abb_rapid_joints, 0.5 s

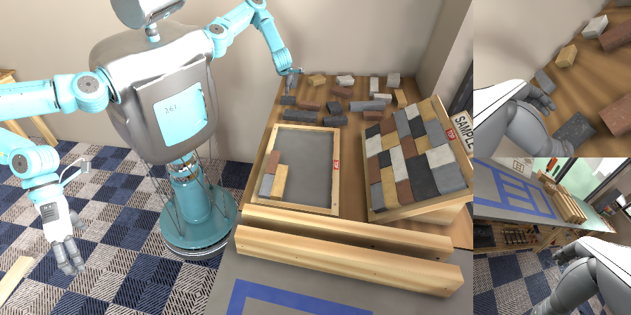R joints 58 111 -60 133 59 -54 66, 380 -475 164, 0 0 -100, 91 -42 0, 96, tips 15 -12 123, 21 106 124, 4 106 125. L joints 75 112 -99 134 53 -93 150, 191 548 63, 0 0 -100, 49 -87 0, 58, tips 15 -10 124, 21 -83 125, 4 -84 125. Torso joints 260. Base. Camera 919 -395 715, -58 46 -67, 68 72 -10
T_ROB_R: MoveAbsJ [58.2,111.4,-60.1,133.1,58.8,-53.6,66.2], vmax, fine, tool0;
T_ROB_R: g_MoveTo 96.0;
T_ROB_R: Set_thumb [15.0,-12.0,123.1];
T_ROB_R: Set_index [21.2,105.6,124.3];
T_ROB_R: Set_middle [4.0,106.3,125.3];
T_ROB_L: MoveAbsJ [75.1,111.7,-98.5,134.3,53.5,-93.2,150.5], vmax, fine, tool0;
T_ROB_L: g_MoveTo 58.4;
T_ROB_L: Set_thumb [15.1,-10.3,124.5];
T_ROB_L: Set_index [20.9,-83.5,125.4];
T_ROB_L: Set_middle [3.7,-84.1,125.2];
Set_torso [260.3];
Set_base [0.0,0.0,0.0];

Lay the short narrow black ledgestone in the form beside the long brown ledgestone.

T_ROB_R: MoveAbsJ [58.3,111.5,-60.1,133.1,58.8,-53.5,66.2], vmax, fine, tool0;
T_ROB_L: MoveAbsJ [72.9,107.0,-102.7,130.8,51.5,-89.9,155.4], vmax, fine, tool0;
T_ROB_L: g_MoveTo 45.7;
T_ROB_L: Set_thumb [15.2,-16.9,124.5];
T_ROB_L: Set_index [20.9,-76.0,125.4];
T_ROB_L: Set_middle [3.7,-76.8,125.3];
Set_base [0.1,-0.2,0.0];
